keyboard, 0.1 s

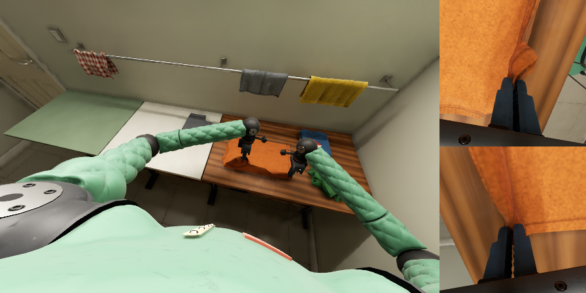R 401 770 366, -5 98 -20, 23 21 95, 5. L 137 718 449, -5 98 -20, -23 -21 -95, 3. Base. Camera 825, 0 81 59, 100 0 0

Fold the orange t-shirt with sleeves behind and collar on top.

R> d1 f1 w4 k1 z2 L> d3 f4 w11 k1 x2
